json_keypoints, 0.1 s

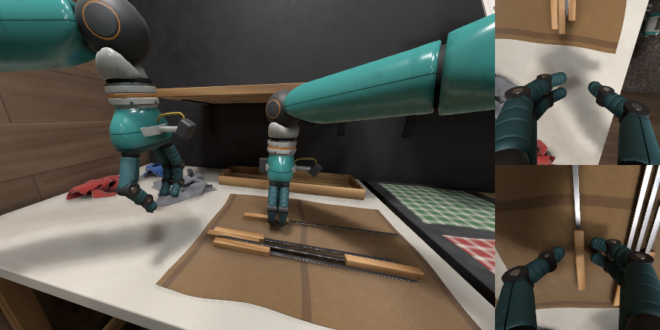R 550 30 25, 0 0 -100, -100 -2 0, 34, tips 0 -26 145, 12 25 146, -12 25 146. L 420 231 113, 10 0 -100, -100 1 -10, 29, tips 0 23 146, 12 -22 147, -12 -22 147. Base. Head 13 17. Camera 199 21 248, 93 22 -29, 23 -97 0
{"right": {"points": [550.1, 30.0, 145.0, 576.6, 30.8, 24.9, 522.7, 29.8, 25.1], "thumb": [0.0, -25.9, 145.1], "index": [11.5, 25.1, 146.3], "middle": [-11.5, 25.1, 146.3]}, "left": {"points": [408.2, 232.0, 232.6, 395.5, 231.5, 110.8, 443.9, 231.2, 115.5], "thumb": [0.0, 23.3, 145.6], "index": [11.5, -22.2, 146.7], "middle": [-11.5, -22.5, 146.7]}, "base": [0.0, 0.0, 0.000], "head": [0.231, 0.292]}

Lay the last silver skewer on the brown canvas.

{"right": {"points": [550.0, 29.9, 141.0, 577.0, 30.8, 21.0, 522.4, 29.8, 21.1], "thumb": [0.0, -27.0, 145.3], "index": [11.5, 25.2, 146.2], "middle": [-11.5, 25.2, 146.2]}, "left": {"points": [408.2, 231.9, 232.8, 395.5, 231.4, 111.0, 443.9, 231.2, 115.7], "thumb": [0.0, 22.8, 145.6], "index": [11.5, -22.6, 146.6], "middle": [-11.5, -22.6, 146.6]}, "base": [-0.1, 0.2, 0.000]}
